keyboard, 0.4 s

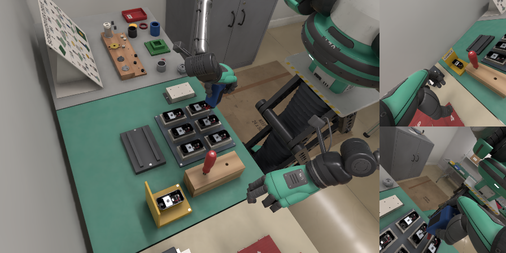R 149 586 591, 5 99 11, 72 -12 68, 36, tips 12 21 124, 22 71 125, 4 73 125, -14 67 122, -27 67 109. L 253 575 237, 0 100 3, 98 0 20, 54, tips 15 -12 124, 23 -81 125, 6 -81 126, -10 -40 66, -21 -40 59. Base. Camera 1584, 9 80 59, 99 -11 0

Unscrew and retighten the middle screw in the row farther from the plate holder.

R> r1 e2 x15
